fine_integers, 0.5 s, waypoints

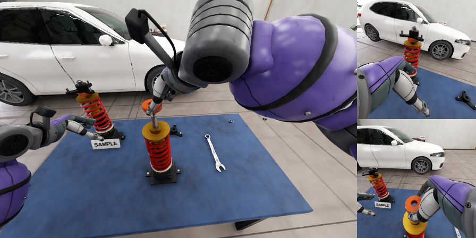R 439 130 1089, -5 54 -84, 100 9 0, 29, tips 16 17 124, 15 77 126, 7 45 63, -10 43 56. L 437 373 951, 50 -40 -77, -62 -78 1, 96, tips 15 12 123, 21 -105 124, 4 -106 126, -12 -107 122. Base. Camera 186 16 1265, 75 14 -65, 18 -98 0
43902,12982,108908,-17949,-19709,-5322,2919,1558,1673,12438,1456,7685,12554,657,4498,6283,-1023,4271,5600,43671,37279,95081,26024,-9029,9414,9600,1535,1250,12275,2112,-10492,12449,413,-10634,12559,-1240,-10652,12197,0,0,0

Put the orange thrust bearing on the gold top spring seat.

43888,12975,104140,-17932,-19708,-5349,1468,1580,3117,12217,1624,6174,12330,659,4502,6279,-1021,4275,5593,43670,37233,95069,26019,-9030,9417,9600,1475,1335,12277,2150,-10610,12377,363,-10707,12571,-1236,-10649,12200,8,4,1
